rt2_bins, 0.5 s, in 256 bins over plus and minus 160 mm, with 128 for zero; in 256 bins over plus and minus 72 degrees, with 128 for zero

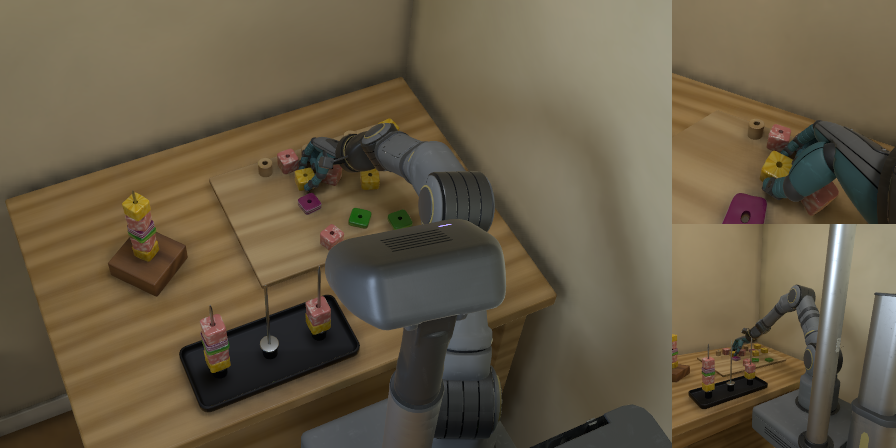R 624 -17 31, 6 50 -86, 99 -12 0, 17, tips 13 17 105, 13 58 105, 6 36 60. Base. Camera -440 434 1368, 56 -27 -79, -41 -91 2

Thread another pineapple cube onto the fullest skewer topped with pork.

0 110 144 198 128 128 142 248 128 128 128 128 128 128 128 128 124 128 128 128
